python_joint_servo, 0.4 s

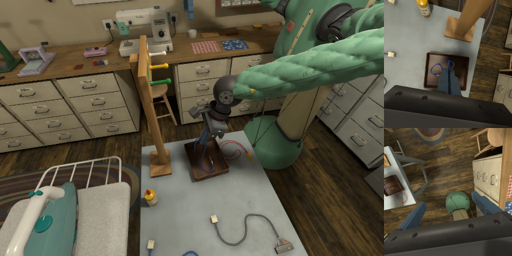R joints 115 22 -91 92 -67 97 -108, 739 52 414, 0 0 -100, 0 -100 0, 110. L joints -37 121 19 105 99 -46 31, 782 542 143, 34 0 -94, -1 -100 0, 2. Torso joints 609. Camera 871 926 629, -9 -68 -73, -98 18 -4
right.servo_j([2.006, 0.384, -1.595, 1.614, -1.167, 1.687, -1.892])
right.gripper.move(0.110)
left.servo_j([-0.641, 2.112, 0.338, 1.825, 1.721, -0.809, 0.539])
left.gripper.move(0.002)
torso.move(0.609)

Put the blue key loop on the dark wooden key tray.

right.servo_j([2.006, 0.384, -1.594, 1.615, -1.167, 1.687, -1.891])
left.servo_j([-0.763, 2.140, 0.318, 1.847, 1.608, -0.678, 0.656])
left.gripper.move(0.000)
